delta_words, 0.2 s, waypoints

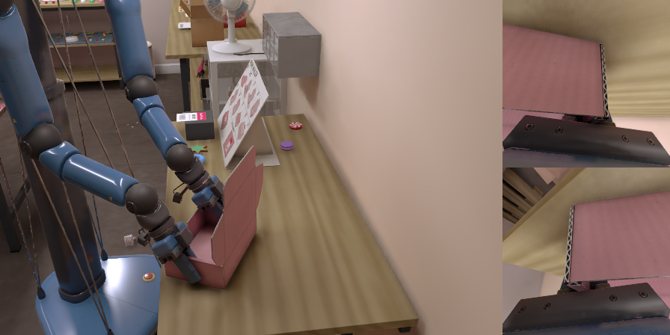R -141 781 854, 53 82 -24, 31 7 95, 15. L -69 779 1076, 57 81 -13, 30 -6 95, 16. Base. Camera 1569, 0 50 87, 100 1 0

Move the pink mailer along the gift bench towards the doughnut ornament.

R right 1 up 4 near 1 tipaway 3 tipright 2 close 5 L right 3 up 6 near 1 tipnear 4 close 5 B500500500
